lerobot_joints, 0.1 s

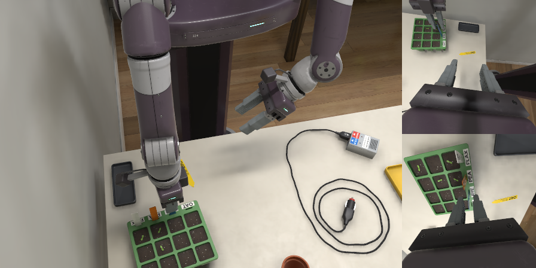R joints 9 46 33 77 0 24 -103, 476 -258 118, 0 0 -100, -100 -6 0, 22. L joints -12 16 61 82 73 48 27, 365 -36 223, -11 -70 -70, -99 17 -1, 54. Torso joints 846. Camera 866 -292 889, -58 17 -80, 29 96 0
{"right_j1.pos": 9.5, "right_j2.pos": 46.2, "right_j3.pos": 32.7, "right_j4.pos": 77.0, "right_j5.pos": 0.1, "right_j6.pos": 23.7, "right_j7.pos": -102.9, "right_grip.pos": 23, "left_j1.pos": -11.6, "left_j2.pos": 16.5, "left_j3.pos": 61.1, "left_j4.pos": 81.8, "left_j5.pos": 73.1, "left_j6.pos": 48.1, "left_j7.pos": 27.0, "left_grip.pos": 57, "t1.pos": 846.2}

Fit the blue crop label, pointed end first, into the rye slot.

{"right_j1.pos": 9.5, "right_j2.pos": 43.1, "right_j3.pos": 32.6, "right_j4.pos": 79.1, "right_j5.pos": 0.1, "right_j6.pos": 24.9, "right_j7.pos": -102.9, "right_grip.pos": 23, "left_j1.pos": -11.6, "left_j2.pos": 16.4, "left_j3.pos": 61.2, "left_j4.pos": 81.9, "left_j5.pos": 73.1, "left_j6.pos": 48.1, "left_j7.pos": 26.9, "left_grip.pos": 57, "t1.pos": 846.2}
